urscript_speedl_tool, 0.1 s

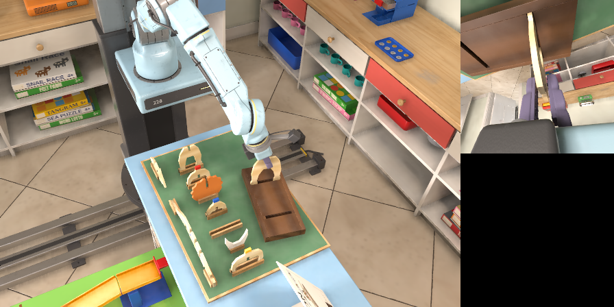R 103 901 805, 33 94 8, -23 0 97, 13. Camera 1021, 0 73 68, 100 0 0

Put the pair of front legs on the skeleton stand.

speedl(in_tool([0.013, 0.032, -0.130, 0.00, 0.00, 0.00]), a=5)
rq_move(198)
